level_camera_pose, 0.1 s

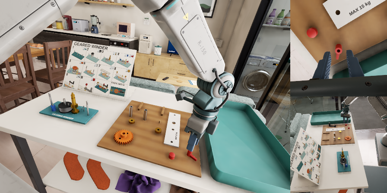R 195 343 347, -1 100 0, 65 0 76, 29. Camera 406, 4 46 89, 100 -10 0
R549586337499600500565500576029

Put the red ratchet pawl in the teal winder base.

R548588337
